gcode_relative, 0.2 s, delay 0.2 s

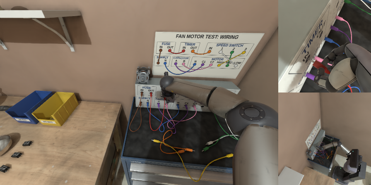R 656 -103 1089, 52 38 -76, -5 -88 -48, 2, tips 15 28 90, 15 48 92, 6 38 53, -8 37 47. Base. Head 6 38. Camera 137 7 1529, 78 8 -61, 10 -100 0

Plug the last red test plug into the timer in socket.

G91 G1 X1.0 Y0.0 Z2.5 A0.0 B0.0 C0.0 S0.0
